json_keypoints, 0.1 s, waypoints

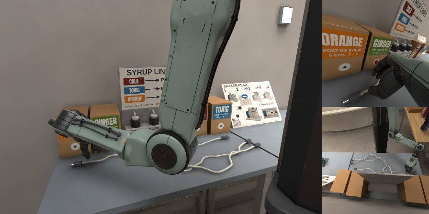R 595 -24 55, 34 -6 -94, 18 -98 12, 32, tips 19 31 149, 31 82 150, 8 82 150, -13 48 80. Base. Camera -80 327 438, 62 -74 -26, -77 -64 -1
{"arm": {"points": [553.3, -17.1, 167.2, 589.8, 1.7, 51.5, 599.2, -49.2, 57.9], "thumb": [18.9, 30.6, 149.0], "index": [30.6, 81.9, 150.1], "middle": [8.5, 81.9, 149.9], "ring": [-13.5, 48.4, 79.8]}, "base": [0.0, 0.0, 0.000]}

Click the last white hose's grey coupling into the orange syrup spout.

{"arm": {"points": [559.7, -21.3, 169.0, 588.1, 6.8, 52.9, 614.7, -37.2, 60.4], "thumb": [19.0, 30.4, 149.1], "index": [30.4, 82.3, 150.0], "middle": [8.3, 82.1, 149.6], "ring": [-13.5, 48.4, 79.9]}}
